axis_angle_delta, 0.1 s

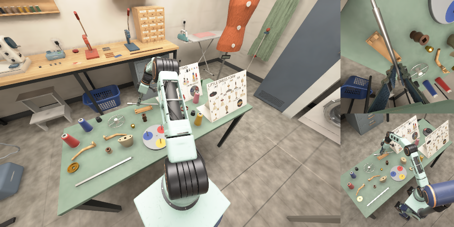R 667 -122 94, 13 43 -89, -81 57 16, 12. Base. Camera -17 87 705, 53 -41 -74, -61 -79 0

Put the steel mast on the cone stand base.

position: -0.4 -0.3 0.8; rotation: 0.40 0.25 -0.88 9.1; gripper: 0.0
base: 0.0 0.0 0.0
